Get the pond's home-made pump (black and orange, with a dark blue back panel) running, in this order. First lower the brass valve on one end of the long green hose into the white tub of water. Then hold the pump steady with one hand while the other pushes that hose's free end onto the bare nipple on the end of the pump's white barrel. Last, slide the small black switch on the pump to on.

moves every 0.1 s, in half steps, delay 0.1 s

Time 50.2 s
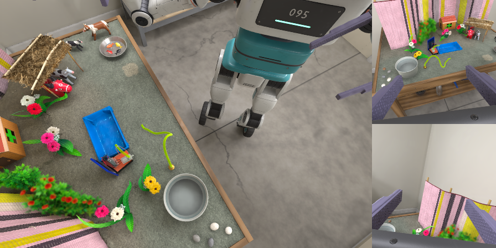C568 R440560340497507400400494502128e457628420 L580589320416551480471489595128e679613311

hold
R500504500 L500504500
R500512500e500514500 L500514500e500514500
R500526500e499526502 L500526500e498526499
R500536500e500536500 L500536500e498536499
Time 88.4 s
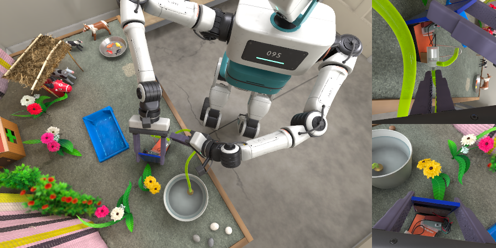C568 R466674282494575435401501511079e457596395 L486681309429557542449418524008e604646309

hold
hold
hold
L506498502
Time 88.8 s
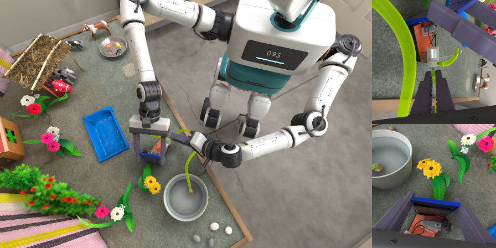C568 R466674282494575435401501511079e457596395 L486681309429557542449418524008e604646309

R505506510 L512500516497496503500
R496500510502504501500 L511500515493498505500
R486494509499512502500 L506502508489500506500
R478494513500522500500 L500502503486500509500
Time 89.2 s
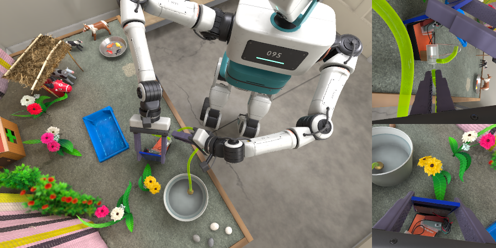C568 R466675284492576436401501514079e457595396 L488681311427556538450417527008e610647306

R473496516501528498500 L497502497482500511500
R470498516500530500500 L497502495478500513500
R469500520502532501500 L497502495475498513500
R472500520502530501500 L495502493477498514500
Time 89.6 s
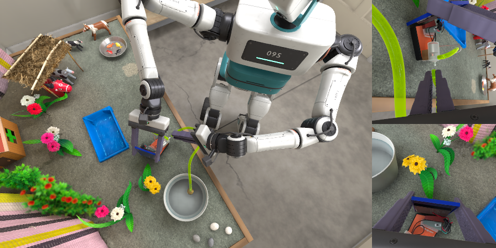C568 R461674287481576438405502531079e458593396 L487681311423555531456418537008e613648305

R474500517500526500500 L495500493481500513500
R482504511500518500500 L494502495488500508500
R492506506500510500500 L494500495495500503500
L496500499497500500500
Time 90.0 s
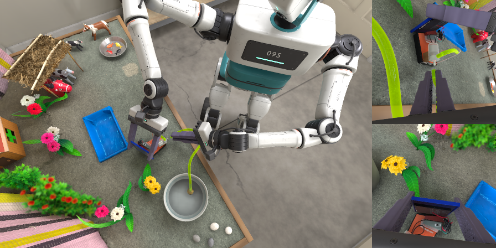C568 R455675290469576443413501549079e459591395 L486682310418552523463421549008e616649304

hold
hold
hold
R500502500500500500525
hold
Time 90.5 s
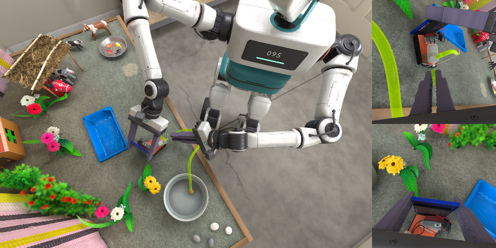C568 R455675291469577444413502550079e460591394 L486682309418552522463421550008e616649304

hold
hold
hold
hold
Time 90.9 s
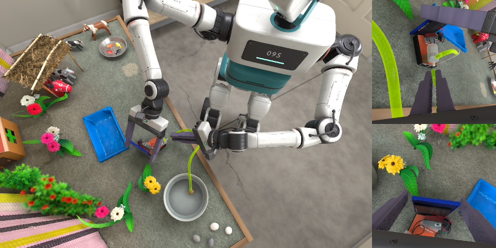C568 R455675291469577444413502550104e459592394 L486682309418552522463421550008e616649304

R506484511
R516456530
R521444543497494495500
R520458544492486485500
